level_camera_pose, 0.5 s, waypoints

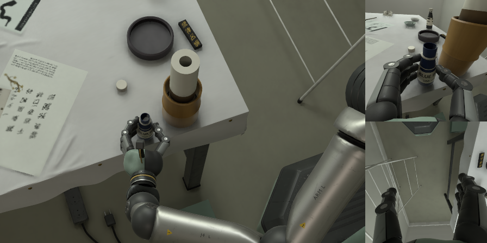R 431 1009 992, 0 100 0, -93 0 -36, 126, tips 0 -75 145, 23 74 147, 0 74 147, -23 74 147. L -33 1289 559, -2 28 96, 100 0 2, 32, tips 0 28 145, 23 -17 146, 0 -22 146, -23 -25 147. Camera 2094, 4 91 41, 100 -5 0
R608752498500600500407500464126t500500500i500500500m500500500r500500500 L492822390498528596600500502032t500500500i500500500m500500500r500500500

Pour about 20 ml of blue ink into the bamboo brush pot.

L492825390498528596600500502018t500485496i500508497m500507498r500508498
